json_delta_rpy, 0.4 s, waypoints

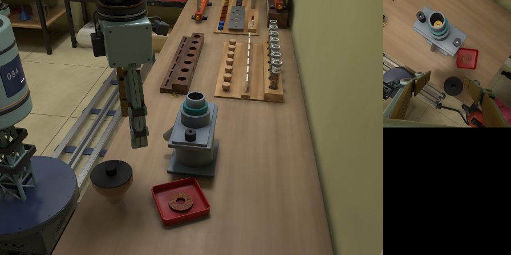R 712 -431 179, 0 1 -100, 46 -89 -1, 112. Camera 940 -1075 637, -13 81 -57, 99 16 1

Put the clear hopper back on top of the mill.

{"arm": {"position": {"x": -38.5, "y": -62.5, "z": -33.9}, "rotation": {"roll": -0.8, "pitch": 0.5, "yaw": 3.7}}}
